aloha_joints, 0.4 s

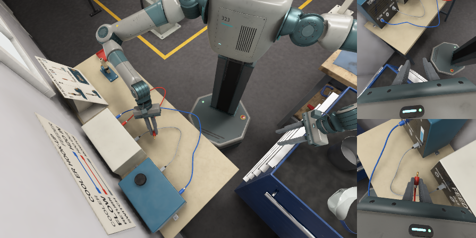R joints 64 57 -84 119 -122 59 36, 579 -226 937, 34 27 -90, 52 -85 -6, 15. L joints 33 96 -52 136 -81 45 -35, 387 342 1048, 20 -50 -84, -93 -38 0, 45. Torso joints 821. Base. Camera 819 123 1862, -35 -26 -90, -45 89 -7
[0.581, 1.683, -0.900, 2.377, -1.408, 0.780, -0.609, 0.35, 1.120, 0.986, -1.473, 2.070, -2.129, 1.036, 0.625, 0.12, 0.821, 0.000, 0.000, 0.000]

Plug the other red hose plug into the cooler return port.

[0.580, 1.685, -0.901, 2.378, -1.407, 0.777, -0.610, 0.35, 1.094, 0.702, -1.423, 1.988, -2.327, 1.260, 1.137, 0.00, 0.821, 0.000, 0.000, 0.000]
